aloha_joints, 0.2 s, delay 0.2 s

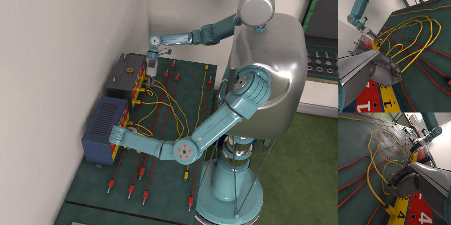R joints 39 27 -34 63 76 -75 -90, 497 -207 828, 12 1 -99, -8 100 0, 7, tips 16 36 124, 24 57 125, 7 59 126. L joints 39 28 -34 63 77 -75 -90, 494 214 828, 12 -1 -99, 9 100 0, 7, tips 15 -35 124, 24 -56 125, 6 -57 125. Torso joints 384. Base. Camera 181 1093 2048, 11 -67 -73, -98 -19 3
[0.687, 0.481, -0.600, 1.098, 1.341, -1.308, -1.579, 0.07, 0.015, -0.035, 0.124, 0.024, -0.056, 0.125, 0.006, -0.057, 0.125, 0.685, 0.464, -0.590, 1.098, 1.321, -1.303, -1.573, 0.07, 0.016, 0.036, 0.124, 0.024, 0.057, 0.125, 0.007, 0.059, 0.126, 0.384, 0.000, 0.000, 0.000]

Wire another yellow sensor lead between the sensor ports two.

[0.709, 0.464, -0.610, 1.050, 1.340, -1.318, -1.626, 0.00, 0.016, -0.043, 0.122, 0.023, -0.051, 0.124, 0.006, -0.053, 0.124, 0.709, 0.447, -0.599, 1.049, 1.322, -1.318, -1.616, 0.00, 0.017, 0.050, 0.120, 0.023, 0.051, 0.123, 0.006, 0.053, 0.123, 0.384, 0.000, 0.000, 0.000]
